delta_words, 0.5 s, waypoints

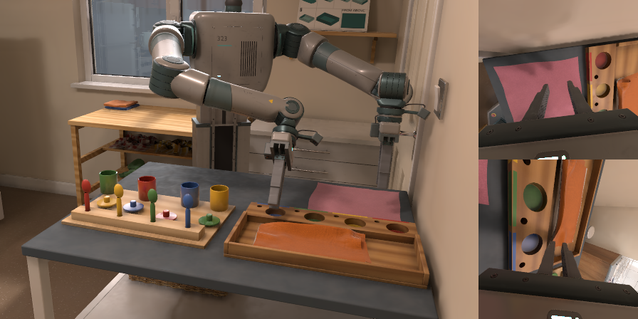R 98 436 1024, -17 73 -67, -18 -69 -71, 16. L 399 420 1144, -3 99 -13, -24 -14 -96, 45. Base. Camera 505, 1 30 95, 100 -3 0

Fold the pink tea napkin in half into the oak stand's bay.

R right 0 tipaway 0 L right 27 down 29 away 40 tipaway 7 tipright 2 B500500500
